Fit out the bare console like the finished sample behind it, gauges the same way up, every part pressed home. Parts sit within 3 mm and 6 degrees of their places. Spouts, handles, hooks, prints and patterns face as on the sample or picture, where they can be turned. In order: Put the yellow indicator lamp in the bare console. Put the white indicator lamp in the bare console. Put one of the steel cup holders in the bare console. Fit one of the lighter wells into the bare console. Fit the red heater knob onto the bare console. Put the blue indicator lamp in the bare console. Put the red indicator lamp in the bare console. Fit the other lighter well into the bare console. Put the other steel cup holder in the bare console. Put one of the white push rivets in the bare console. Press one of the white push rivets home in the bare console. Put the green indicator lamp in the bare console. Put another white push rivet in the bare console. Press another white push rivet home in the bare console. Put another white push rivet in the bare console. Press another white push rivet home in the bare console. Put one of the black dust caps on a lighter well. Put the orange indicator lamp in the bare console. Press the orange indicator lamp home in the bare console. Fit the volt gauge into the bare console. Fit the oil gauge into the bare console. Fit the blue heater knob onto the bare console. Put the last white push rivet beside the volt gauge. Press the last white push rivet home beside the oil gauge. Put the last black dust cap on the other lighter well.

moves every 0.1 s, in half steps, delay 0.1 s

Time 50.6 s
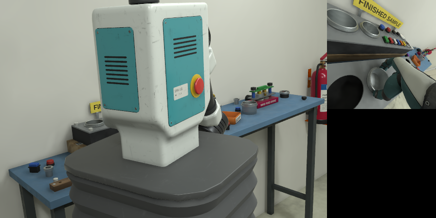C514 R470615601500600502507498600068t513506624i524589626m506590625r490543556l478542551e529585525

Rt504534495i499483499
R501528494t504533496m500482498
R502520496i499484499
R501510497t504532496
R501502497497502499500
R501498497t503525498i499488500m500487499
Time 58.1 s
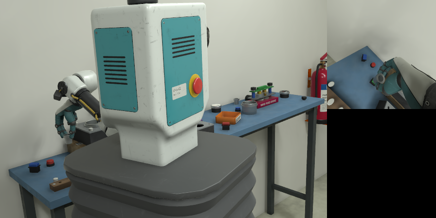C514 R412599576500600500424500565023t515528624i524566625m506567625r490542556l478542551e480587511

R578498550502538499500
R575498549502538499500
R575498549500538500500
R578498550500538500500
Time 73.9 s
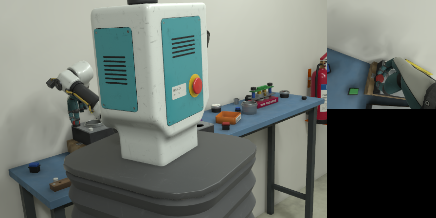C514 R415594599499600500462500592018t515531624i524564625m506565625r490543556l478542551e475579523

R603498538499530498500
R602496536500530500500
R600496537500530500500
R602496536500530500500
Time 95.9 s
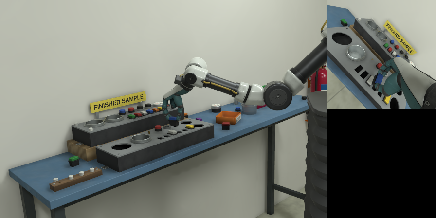C514 R504601617500600500422500562027t515526624i524567626m506568625r490543556l478542551e595575573

R520518516500532500500
R519530514502528499500
R512530507502516499500
R503522501
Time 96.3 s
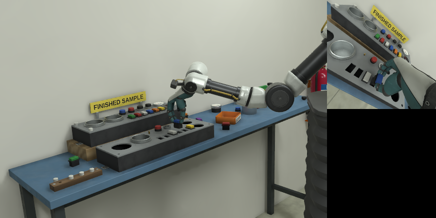C514 R508607620500600500436500577027t515526624i524567626m506568625r490543556l478542551e597576573

R501508497500500500500
hold
hold
R501502497
R499508498
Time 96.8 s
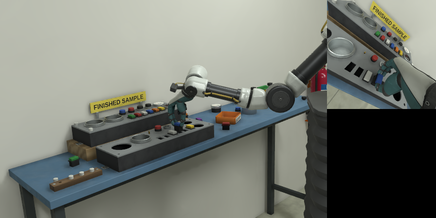C514 R508608620500600500436500577027t515526624i524567626m506568625r490543556l478542551e597577573

R500514500
R502516499
R502518496
R502516496
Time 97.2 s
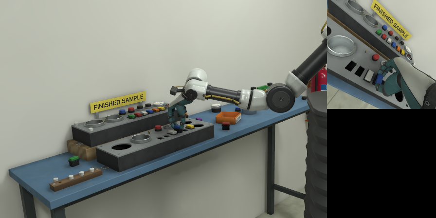C514 R507612620500600500436500577027t515526624i524567626m506568625r490543556l478542551e597577573

hold
R502500499
hold
hold
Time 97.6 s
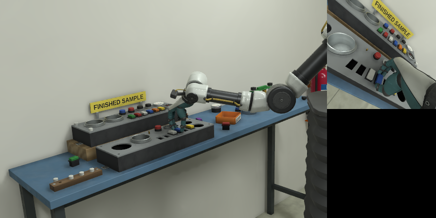C514 R507614620500600500436500577027t515525624i524567626m506568625r490543556l478542551e598577573

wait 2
R502504496t504533487i498482494m500484493
R502510496t506543480i497476491m500479490
R504516495t506544479
R504522495t506544479m499478490
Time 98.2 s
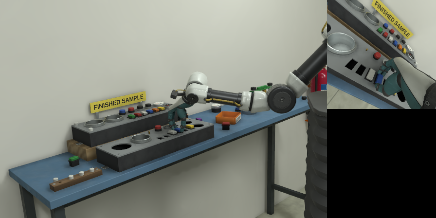C514 R508615620499600501436499577026t515526624i525566625m507568625r490543556l478542551e598578573

R503528493
R503532493t505542480i496478492m498479491
Rt505540483i496480493m498481492
R503532493t504538484i496481493
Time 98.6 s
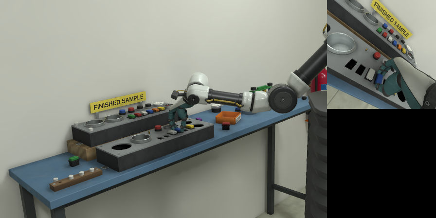C514 R508615620498600501436498577026t515526624i525566625m508568625r490543556l478542551e598578573

Rt504537485m498482493
Rt504536486i497482494m498483494
R504530495
R504522495
R502512496
R502504496
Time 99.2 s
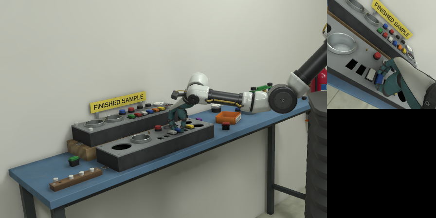C514 R507615620499600501436498577026t514526624i524566625m506568625r490543556l478542551e598578573

R502498496t503528491i498487496m500487496
R502496496t501510498i499495499m500496499
Rt500499500i500501500m500501500
R502496496t500497500i500503500m500503500
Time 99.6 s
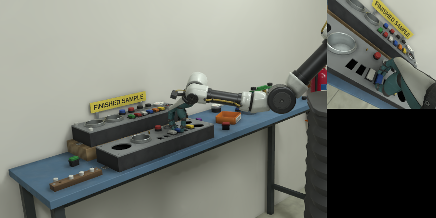C514 R507615620500600501436500577027t514525625i524566626m506568625r490543556l478542551e598578573

Rt500495500i500505500m500506500
Rt501494500i500506500m500507500r500499502l500499501
Rt501497500i499505500m500504500r500498506l501498505
R501492497t501500500i499502500m500499500r500499504l500499504
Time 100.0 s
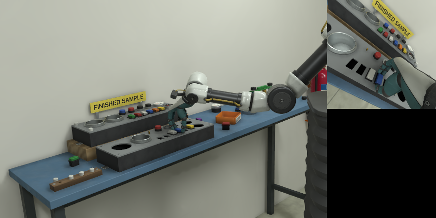C514 R508615620500600500436500577039t514519625i524572626m506574625r490542557l478541552e598578573

R502482499m500498500r500499503l500499503
R502470499i500499500r500500502l500500502
R508458505500496500500t500501500
R518452512500494500500t500499500i500501500m500501500r500500502l501500502
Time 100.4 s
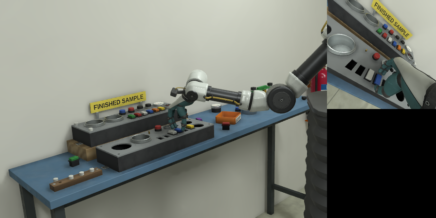C514 R508611620500600500435500576038t515520625i524573626m506573625r490541562l478540556e597577574

R542464532500488500500r500500502
R563482550500480500500r500500502l500500502
R574496559500474500500m500501500r500500502l500500502
R576502563500474500500
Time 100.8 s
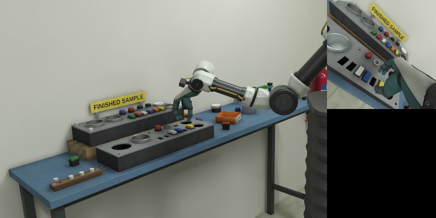C514 R518605629500600500427500568040t515519625i524574626m506574625r490541564l478540558e607583583

R576508563500474500500r500499501
R575510561500474500500r500499501
R578510562500474500500
R578510562500474500500
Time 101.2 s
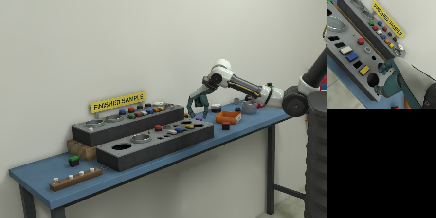C514 R535608644500600500415500552040t515519625i524574626m506575625r490540566l478539559e627586602

R578510562500476500500
R578512562498476501500
R573516558498476501500
R569520555500476500500
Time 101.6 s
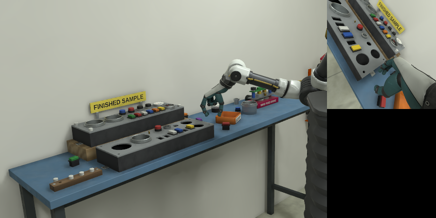C514 R552611658500600500406500535040t515519625i524574626m506575625r490540566l478540559e650577622

R556522547500480500500
R543524534500486500500
R524522518500492500500
R512518507
